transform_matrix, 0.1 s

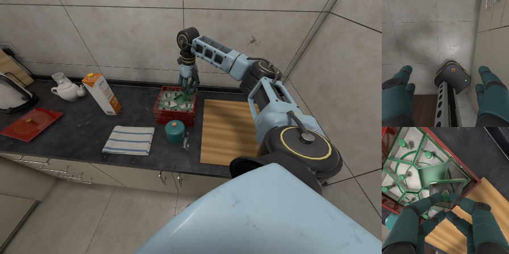R 544 -402 906, -2 1 -100, -10 -99 -1, 9, tips 19 -12 131, 19 13 131, -19 8 129, -19 -7 129. L 289 406 940, 0 0 -100, 67 -74 0, 112, tips 19 66 131, 19 -66 131, -19 -66 131, -19 66 131. Base. Head -40 52. Camera 111 -49 1299, 47 -40 -78, -64 -77 0
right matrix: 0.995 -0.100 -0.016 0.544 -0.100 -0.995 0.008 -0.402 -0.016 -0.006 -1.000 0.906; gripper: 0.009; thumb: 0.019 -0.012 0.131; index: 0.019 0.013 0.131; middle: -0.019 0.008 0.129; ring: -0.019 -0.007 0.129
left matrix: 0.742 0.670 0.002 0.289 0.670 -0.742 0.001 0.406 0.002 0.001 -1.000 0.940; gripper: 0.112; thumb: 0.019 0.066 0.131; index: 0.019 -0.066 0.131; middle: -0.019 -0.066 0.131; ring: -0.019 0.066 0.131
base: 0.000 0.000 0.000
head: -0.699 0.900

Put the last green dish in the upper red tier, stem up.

right matrix: 0.999 0.044 -0.008 0.568 0.045 -0.999 0.003 -0.375 -0.008 -0.003 -1.000 0.906; gripper: 0.000; thumb: 0.019 -0.008 0.129; index: 0.019 0.006 0.128; middle: -0.019 0.007 0.128; ring: -0.019 -0.006 0.128
left matrix: 0.742 0.670 0.002 0.289 0.670 -0.742 -0.001 0.406 0.001 0.002 -1.000 0.940
